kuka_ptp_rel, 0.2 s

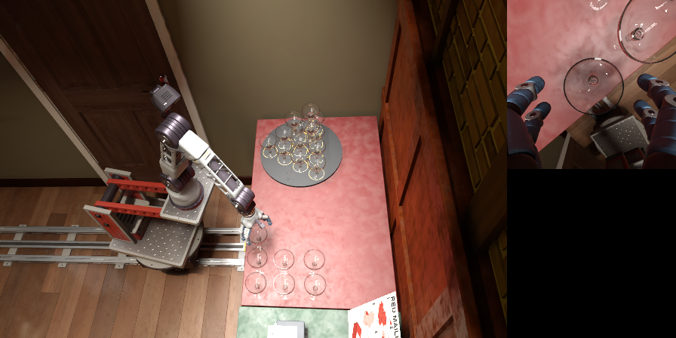R joints 18 13 128 -2 31 104, 723 -138 140, 12 -6 -99, -49 -87 -1, 111, tips 18 -64 147, 18 63 147, -18 64 147, -18 -63 147. Torso joints 312. Base. Camera 1168 -876 1852, -27 50 -82, 95 28 -13

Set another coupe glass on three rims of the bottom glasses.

PTP_REL {A1 0.24, A2 0.12, A3 -0.08, A4 -0.27, A5 0.05, A6 0.06}
GRIP(111.6)
